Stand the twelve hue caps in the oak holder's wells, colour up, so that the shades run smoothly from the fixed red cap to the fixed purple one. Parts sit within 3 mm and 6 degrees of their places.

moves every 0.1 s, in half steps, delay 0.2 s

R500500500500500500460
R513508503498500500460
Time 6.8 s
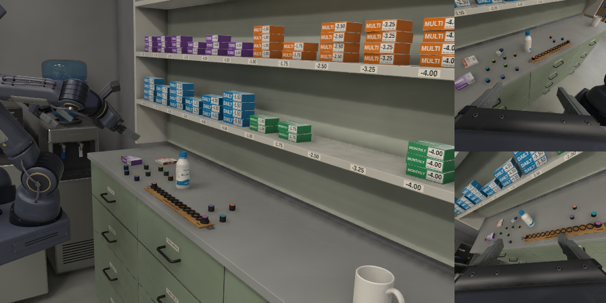C513 R422564590546550573561542433110e317530552 L340577673582556492488504401110e227531636

R532522507494498499460
R558540514490498500500
R580554520486498501460
R591562524484496499460
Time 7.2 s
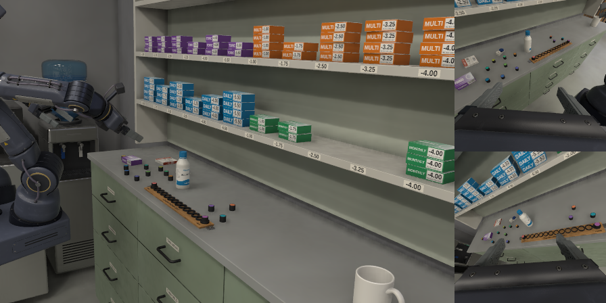C513 R426567591546552572562540432096e320529551 L340577673582556492488504401110e227532636

R593562523484496499467
R594564521482496500500
R592562521482498500500
R593564523481496498500
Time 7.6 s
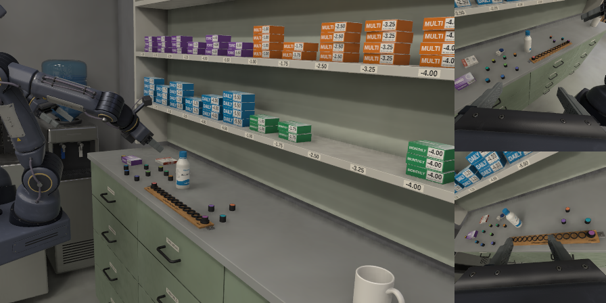C513 R444579595543560567563533430062e341522551 L340577673582556492488504401110e227532636

R590562522483496497500
R592562519483498497500
R592562521484498499500
R595564523482496500500
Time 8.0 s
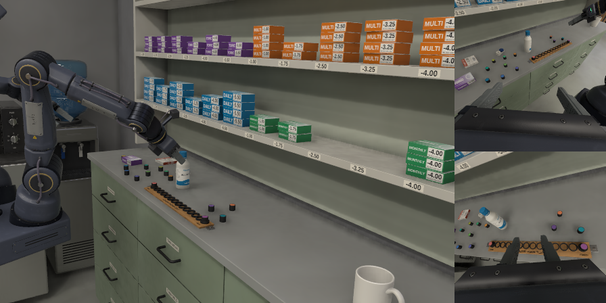C513 R463593600541568560566524428041e366519555 L340577673582556492488504401110e227532636

R592562521482496500500
R592560519483498497500
R592560519483498497500
R592560519483498497500
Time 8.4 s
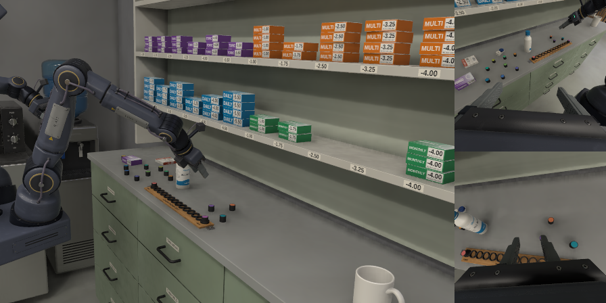C513 R482606605539576552568515428041e388524563 L340577673582556492488504401110e227532636

R592562521482496500500
R579558518484496499500
R565554515487498499500
R542546507489500498500
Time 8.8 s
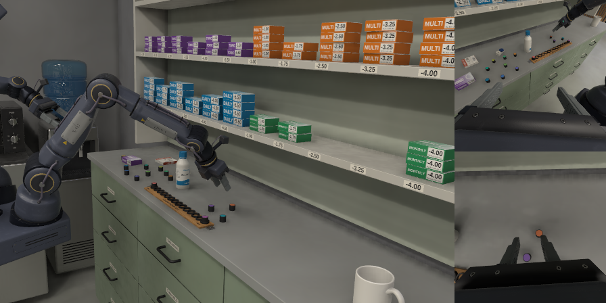C513 R501619609538581544570506429041e408534573 L340577673582556492488504401110e227532636

R523534503493500497500
R510520500496500499500
R502506498
hold
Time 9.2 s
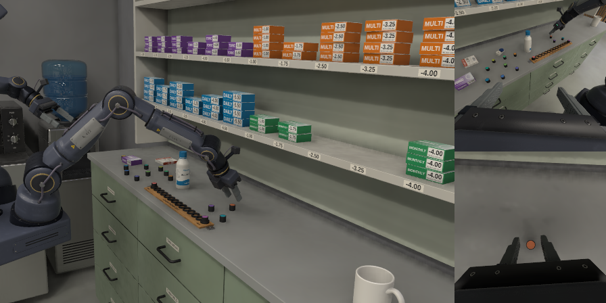C513 R510628611538584539571501429041e418543579 L340577673582556492488504401110e227532636

R498498498
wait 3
R496496499
hold
hold
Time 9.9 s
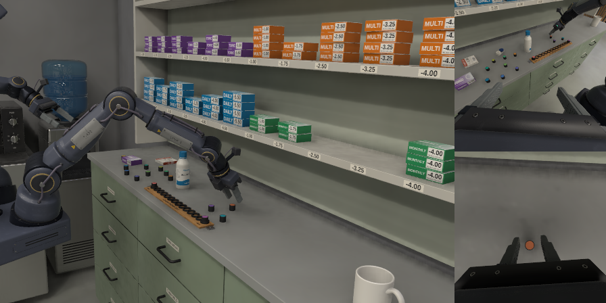C513 R510629611538584538570500429041e418543579 L340577673582556492488504401110e227532636

hold
R496508499
R494520499
R492526500
R496522499500500498468
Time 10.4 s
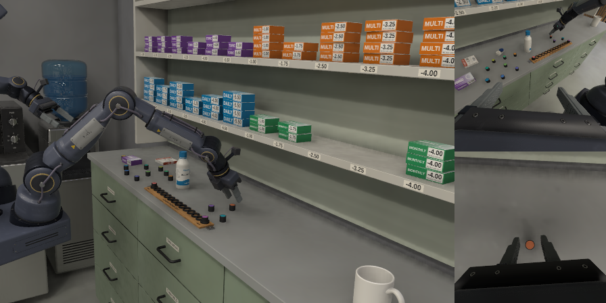C513 R510629610538584538570500429041e418543579 L340577673582556492488504401110e227531636

R498516498
R496510501
hold
hold
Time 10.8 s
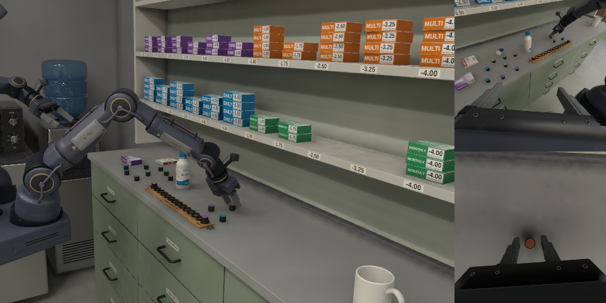C513 R509634610539584538570500429041e420545579 L340577673582556492488504401110e227532636

R498498498
hold
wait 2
R496474501500498500500
R489452504500492500500
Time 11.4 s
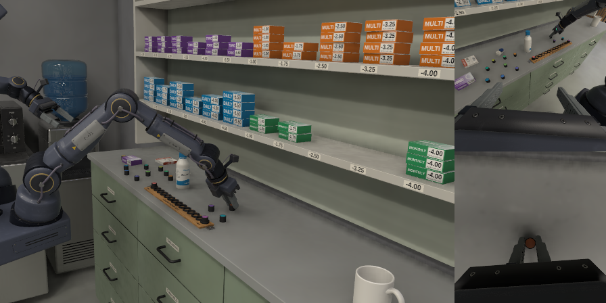C513 R509635610539584538570500429020e420545579 L340577673582556492488504401110e227532636

R467434519500482500500
R440438533500472500500
R420458546500466500500
R409482552500464502500
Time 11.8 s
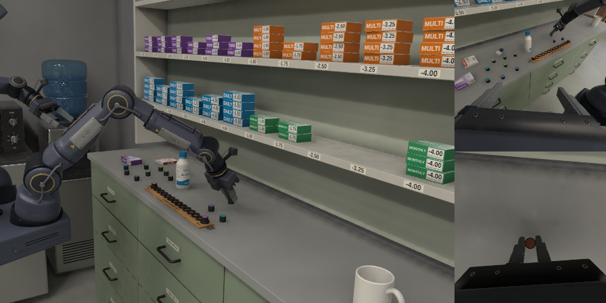C513 R506627612536584540575500433020e416541578 L340577673582556492488504401110e227531636

R405494555500464502500
R405496555500466500500
R405498555500466500500
R405498555500466500500
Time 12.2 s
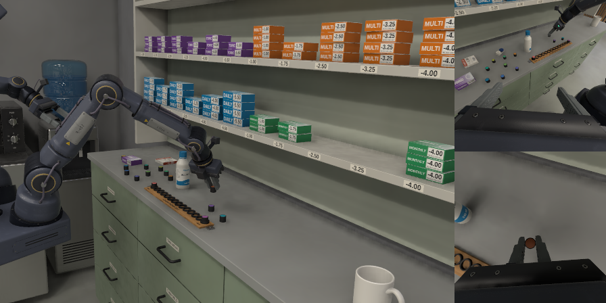C513 R489622623525584548589500454020e408534576 L340577673582556492488504401110e227531636

R403498553500464502500
R403498553500464502500
R403498553500464502500
R401500554500466500500
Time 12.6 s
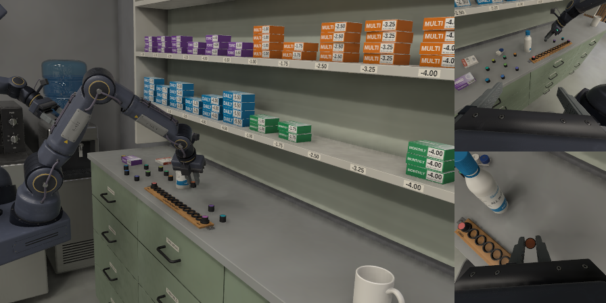C513 R469622634513584553597500477020e402530574 L340577673582556492488504401110e227531636

R403500553500466500500
R406500551500466500500
R419506544500470502500
R434512535500474500500
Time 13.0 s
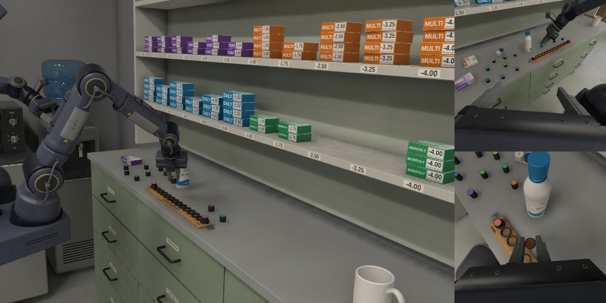C513 R449622645500584554600500501020e399528575 L340577673582556492488504401110e227531636

R456518522500482500500
R476520511502488500500
R490514502502494502500
hold
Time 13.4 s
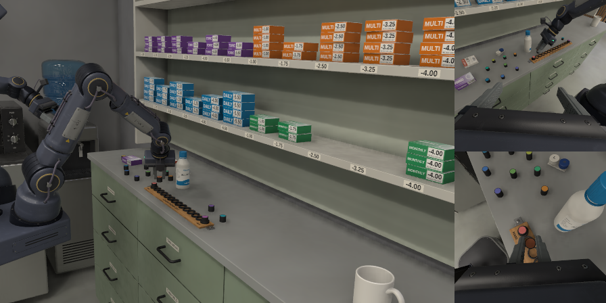C513 R436625653490584553598500520020e399528577 L340577673582556492488504401110e227532636

R498498498
Re503502495
hold
hold
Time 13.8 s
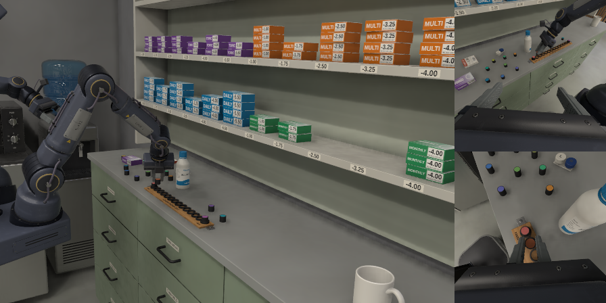C513 R435627653488584553597500522020e400528577 L340577673582556492488504401110e227532636

R498512500
R497524503
R496528501
R498522498500500498521
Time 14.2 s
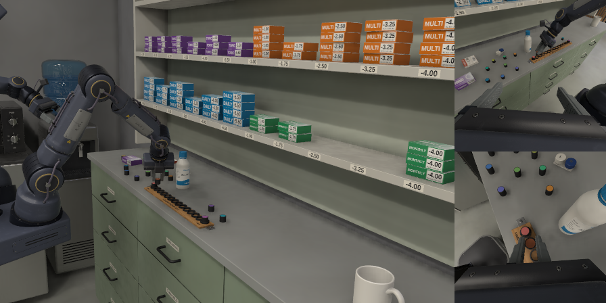C513 R435627654488584553597500522020e401529577 L340577673582556492488504401110e227531636

R500516498
R500510500500500500500
hold
R498500498
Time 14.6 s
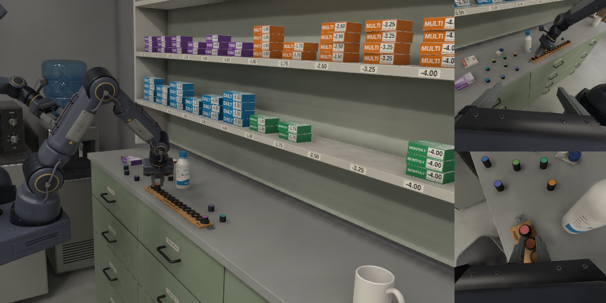C513 R434632654488584553597500522021e403531578 L340577673582556492488504401110e227531636

hold
hold
hold
hold
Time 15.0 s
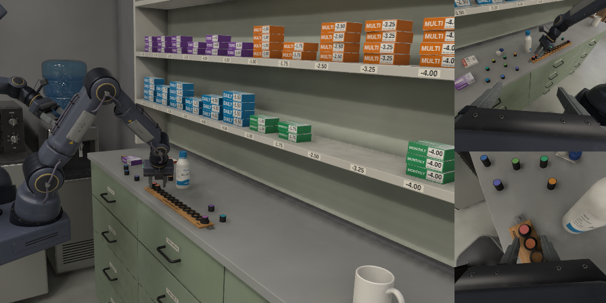C513 R434633654488584553597500522041e404531579 L340577673582556492488504401110e227531636

R500476498
R500452498498500498500
R500438498496500499500
R498440498494500499500
R500450498494500499500
